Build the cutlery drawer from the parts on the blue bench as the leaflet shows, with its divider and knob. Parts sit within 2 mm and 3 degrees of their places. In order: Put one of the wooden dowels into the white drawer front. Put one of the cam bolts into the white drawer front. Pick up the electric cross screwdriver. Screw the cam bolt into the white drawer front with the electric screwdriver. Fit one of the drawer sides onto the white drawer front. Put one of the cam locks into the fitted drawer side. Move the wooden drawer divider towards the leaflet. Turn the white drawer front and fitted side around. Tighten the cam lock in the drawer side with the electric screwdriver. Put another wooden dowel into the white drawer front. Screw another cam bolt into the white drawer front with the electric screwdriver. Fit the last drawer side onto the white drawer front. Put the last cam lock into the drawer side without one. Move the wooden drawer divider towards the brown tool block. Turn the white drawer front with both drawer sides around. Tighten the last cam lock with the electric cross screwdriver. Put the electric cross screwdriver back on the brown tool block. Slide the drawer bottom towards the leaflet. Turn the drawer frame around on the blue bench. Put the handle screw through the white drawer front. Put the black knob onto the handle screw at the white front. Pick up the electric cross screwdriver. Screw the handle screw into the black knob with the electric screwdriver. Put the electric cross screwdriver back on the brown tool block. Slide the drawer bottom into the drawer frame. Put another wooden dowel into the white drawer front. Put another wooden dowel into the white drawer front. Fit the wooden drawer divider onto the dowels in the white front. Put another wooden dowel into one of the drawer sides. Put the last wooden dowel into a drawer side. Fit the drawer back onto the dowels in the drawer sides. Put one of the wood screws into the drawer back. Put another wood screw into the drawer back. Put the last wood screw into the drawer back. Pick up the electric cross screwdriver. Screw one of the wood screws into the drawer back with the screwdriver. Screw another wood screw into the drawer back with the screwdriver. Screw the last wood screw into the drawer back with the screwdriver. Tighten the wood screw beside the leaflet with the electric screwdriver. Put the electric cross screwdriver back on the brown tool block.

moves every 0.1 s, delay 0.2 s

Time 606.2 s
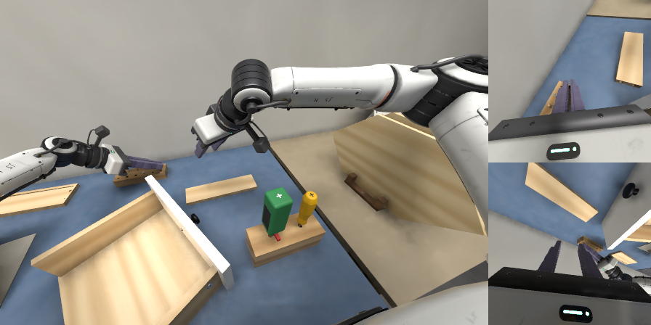C540 R470576346455579542427495432044e575525314 L419606370554564554571500430006e387549260

R491524481485507501500 L494474495504505505500
R491524481485507501500 L491467491506508508500
R492523482485507500500 L490460489508509510500
R492520483487506500500 L490460487508510511500
R493516486488508501500 L493465484508510510500e489479483
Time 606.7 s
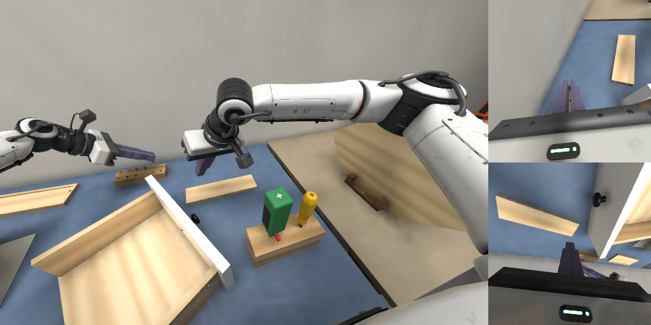C540 R465589335457587524419475447000e568531316 L415591367552566555564512424006e382540254

R496510492486519503500 L501476476507510510500
R499503497484531505500e498499500 L509489468507510511500
R500500499483536506500 L514498462507510511500
R500500500483537506500 L517501458507510510500
R500500500483538506500 L519503457507511510500
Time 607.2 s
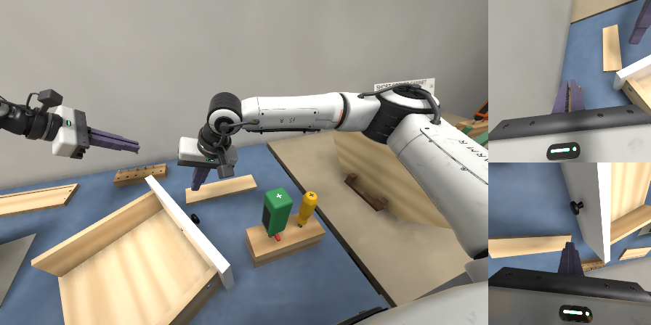C540 R462595330458590515409460488000e566533317 L415578354548568556545536418006e373532240

R500501499483536505500 L518504459507511510500
R497507494485524502500 L515503467505509509500
R494514489488512500500 L511502476505508508500
R493519486488507498500 L506502488510516514500
R493520483488506498500 L502501496516526521500
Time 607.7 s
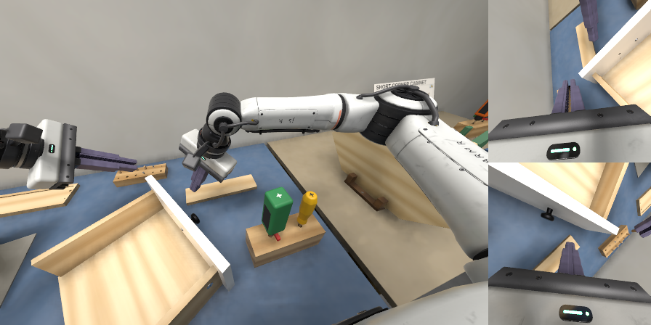C540 R462597329459591511424460551000e564536318 L424579334545569557522553418006e367532224

R493518485489506498500 L500501500518530524500
R495515488491505498500 L500500501520531524500
R497508493495503499500 L500500500520531525500
R499503498498501500500 L500500500520530525500e500501500
R500500500 L501499500520530525500
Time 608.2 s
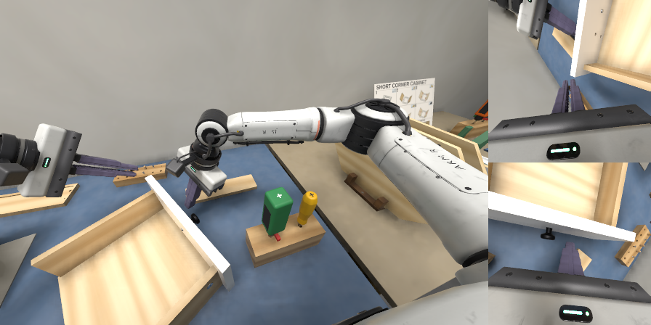C540 R458606321463593497429474566000e558541318 L425579332546569556459573445006e367535223

L500499500520531525500
L500500500520531525500
L501501498519529524500
L505501489513521518500
L509501478508512511500
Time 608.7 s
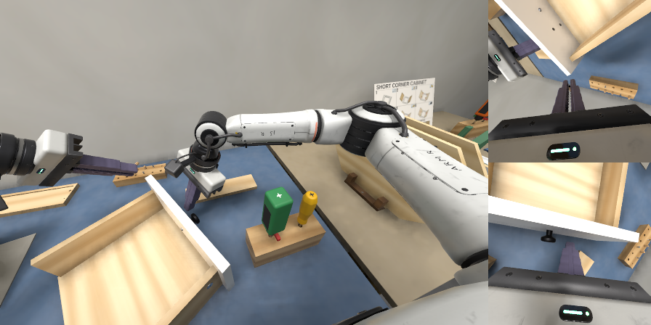C540 R458606321463593497430474566000e558541318 L425579332546569556414550509006e367537223

L514502467506509509500
L517504460506510510500
L519504457506511511500e497499471
L519504458506511511500
L517508465506511511500
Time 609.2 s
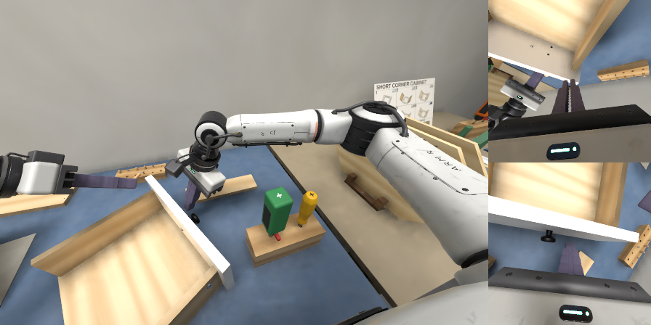C540 R458606321463593497430474566000e558541318 L431580315543570557410525537006e365537210

L515516474505511511500
L512527489505511511500
L509536502506510511500
L507542509505510510500
L507542511505511510500
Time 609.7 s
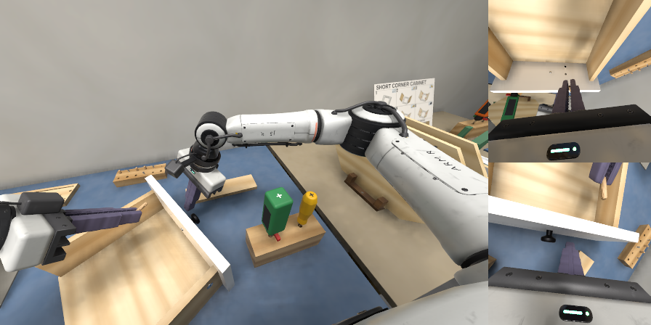C540 R458607321463593497430474566000e558541318 L439590302539572557417501556006e364540207

L505535509505509509500e502507521
L504526506504506507500e502504515
L502513503
L500504501
L500500500500500500500
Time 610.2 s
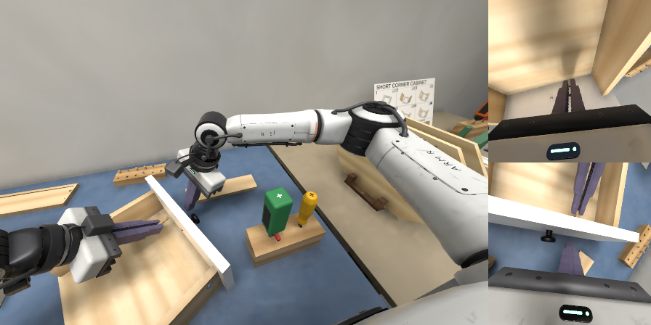C540 R458607321463593497430474566000e558541318 L442608307537573557428483568006e365543216

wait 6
R500500499
hold
hold
hold
R496501495
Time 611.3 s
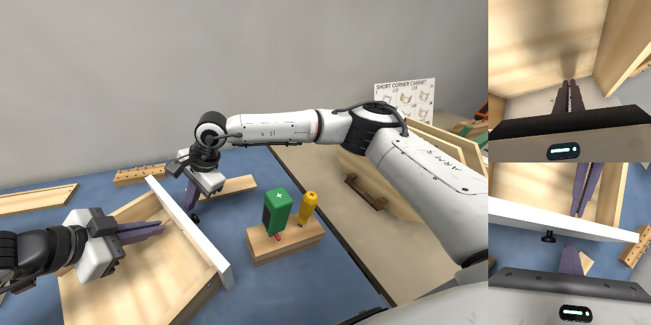C540 R458606321463593497430474566000e558541318 L443608307537573557428483568006e365543216

R492501491
R492501492e492497500
R494500495e494495499
R496500495e496498500
R497500496
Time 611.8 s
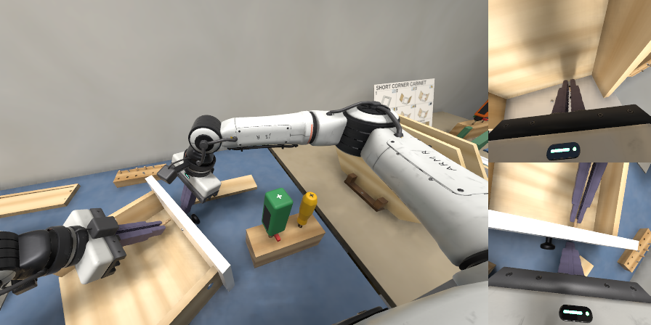C540 R455607318463593497430474566000e555540318 L442608307537573557428483568006e365543217

hold
hold
R498500498
hold
L500501500
L501507499
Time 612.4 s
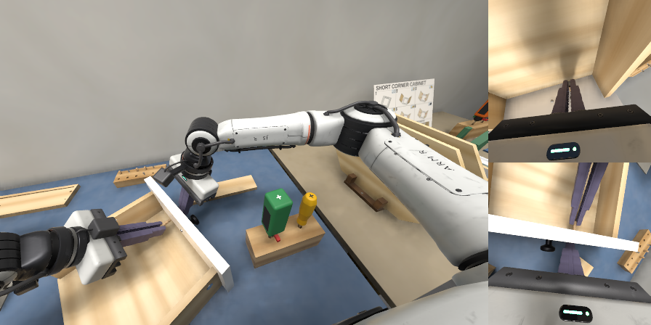C540 R454608317463593497430474566000e554541318 L443609307537573557428483568006e365544217

L503513499
L504510500500499501500
L504505502
L504501503
L504500504
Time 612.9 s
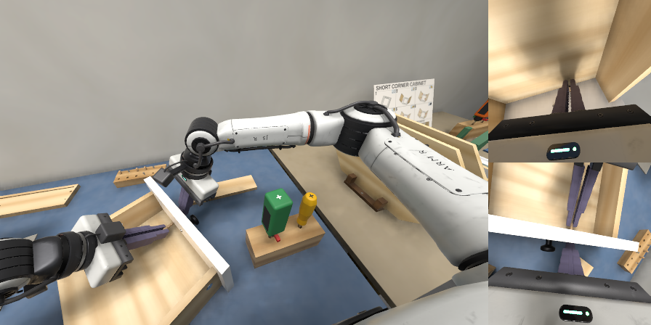C540 R454608317463593497430474566000e554541318 L444613307536573558428483567006e366546219

hold
hold
hold
R496499496499500501500 L503499503501501499500
R494499493498499502500 L505498505501501498500
R493499490497498503500 L508497507502501498500
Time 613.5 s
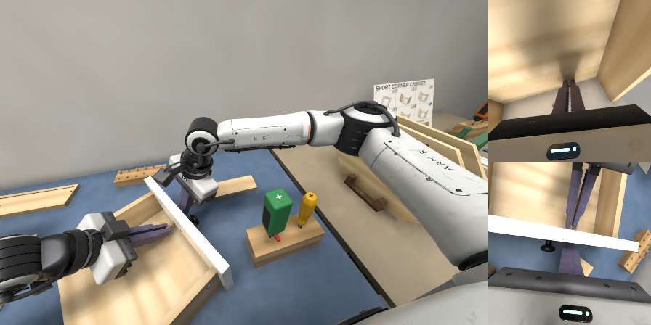C540 R454608317463593498430474567000e554541318 L445613308536574557428483567006e366546221

R491499488497498503500 L510497509503501498500
R489499486497498504500 L511496510
R488498484 L512496510503502497500
L511495509
hold
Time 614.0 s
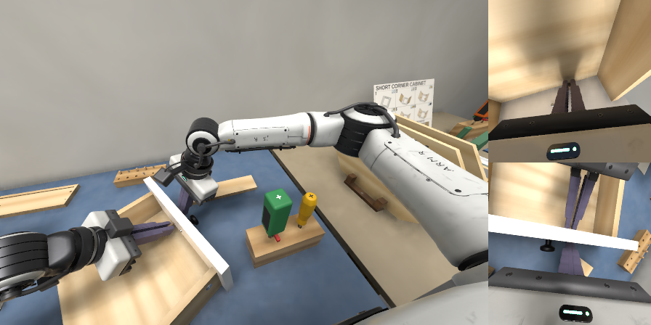C540 R454608316462592497430474567000e554542318 L447613310537573558428483567007e366547223

R490499485496497503500
hold
hold
R495500493499499502500 L505497504501501500500
R500500499500500500500 L503499502500500501500
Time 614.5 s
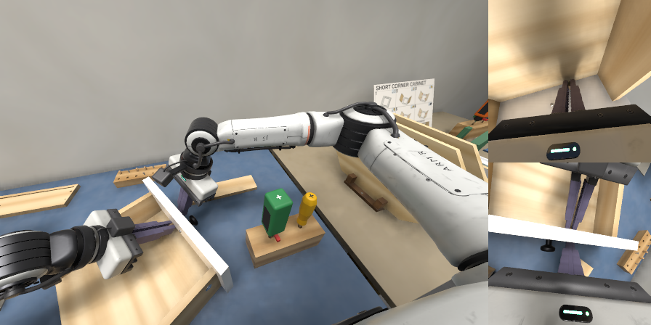C540 R454608316462593497430474567000e554542318 L447613310537573558428483567006e366547223

R501500500
L502499501500500500500
hold
R500500500500500500500
hold
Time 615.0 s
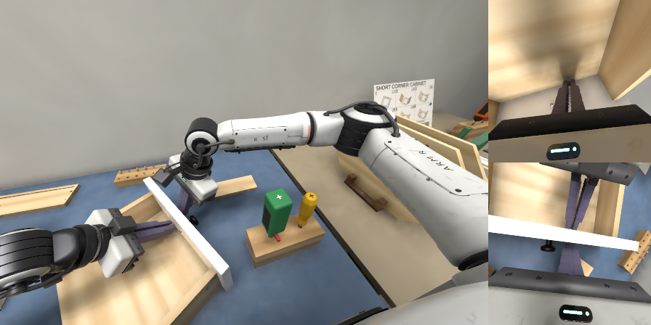C540 R454608316463593497430474567000e554542318 L447613310536574557428483567006e367547224

hold
L502499501500500500516
hold
hold
hold
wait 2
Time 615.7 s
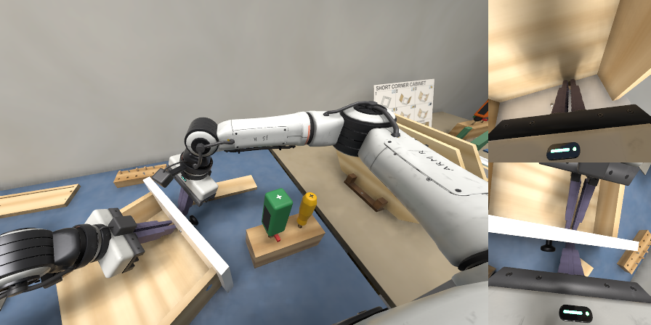C540 R454608317463593497430474567000e554541318 L447613310536574557428483567022e367547224

L500499500
L494495494
L486490488501501501500
L484482492502505506497
L486475502504508512500
L489472509504509515500
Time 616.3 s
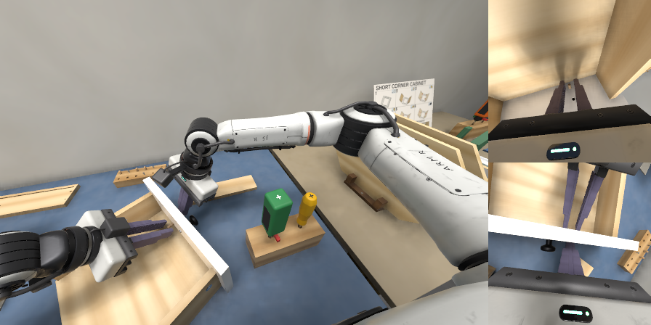C540 R454608317463593497430474567000e554541318 L443610307535574557429481568022e365544218

L489472512504510515500
L489472513504510515500
L490473513504510515500e505482512
L490473514504510516500
L489474514503510516500
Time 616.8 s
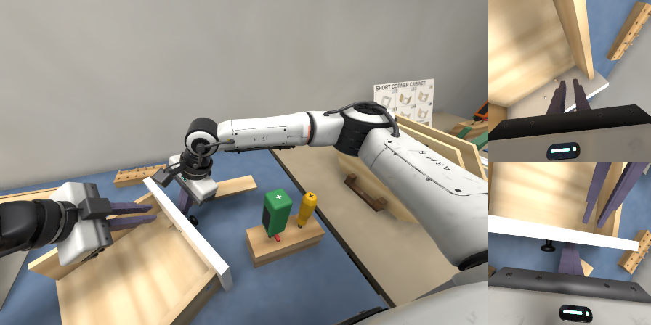C540 R454608316463593497430474567000e554542318 L437595312525577558451458577019e366536221

L487478516502510515500
L486483519502510515500
L484490521502510515500
L482495524502511516500
L480498526501511516500
